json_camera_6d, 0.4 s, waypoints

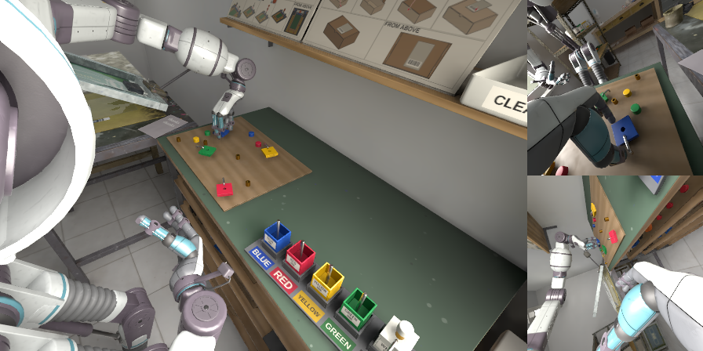R -242 99 640, -69 -72 7, 9 2 100, 119, tips 21 -14 152, 30 130 154, 6 130 155. L -163 -188 1147, -3 77 63, 51 -53 68, 35, tips 21 -20 153, 21 -96 155, 9 -54 93. Base. Camera 1395, 3 -77 -63
{"right": {"position": [-0.242, 0.099, 0.640], "rotation": [0.721, -0.691, -0.051, 0.087, 0.017, 0.996], "gripper": 0.119, "thumb": [0.021, -0.014, 0.152], "index": [0.030, 0.130, 0.154], "middle": [0.006, 0.130, 0.155]}, "left": {"position": [-0.163, -0.188, 1.147], "rotation": [-0.860, -0.342, 0.378, 0.509, -0.534, 0.675], "gripper": 0.035, "thumb": [0.021, -0.020, 0.153], "index": [0.021, -0.096, 0.155], "middle": [0.009, -0.054, 0.093]}, "base": [0.000, 0.000, 0.000]}

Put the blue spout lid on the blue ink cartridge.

{"right": {"position": [-0.242, 0.099, 0.640], "rotation": [0.722, -0.690, -0.050, 0.086, 0.018, 0.996], "gripper": 0.119, "thumb": [0.021, -0.014, 0.152], "index": [0.030, 0.130, 0.154], "middle": [0.006, 0.130, 0.155]}, "left": {"position": [-0.164, -0.185, 1.149], "rotation": [-0.860, -0.342, 0.378, 0.509, -0.534, 0.675], "gripper": 0.037, "thumb": [0.022, -0.020, 0.153], "index": [0.021, -0.096, 0.155], "middle": [0.009, -0.054, 0.093]}, "base": [0.000, 0.000, 0.000]}
